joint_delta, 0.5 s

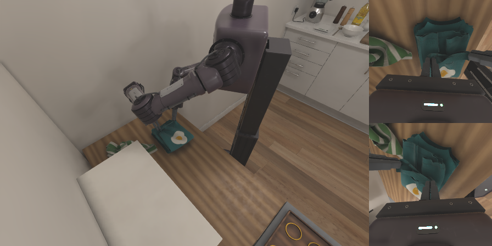R joints 13 20 -45 95 -63 -39 118, 344 52 905, -1 52 -85, -12 -85 -51, 2. L joints 61 28 -89 74 -84 -9 94, 410 156 908, -30 1 -95, -63 -75 19, 3. Torso joints 906. Base. Camera 31 754 1725, 22 -62 -75, -95 -30 -3

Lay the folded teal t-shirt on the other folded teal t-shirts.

R509494539423473596490498 L562370361317498644473502 B500500500
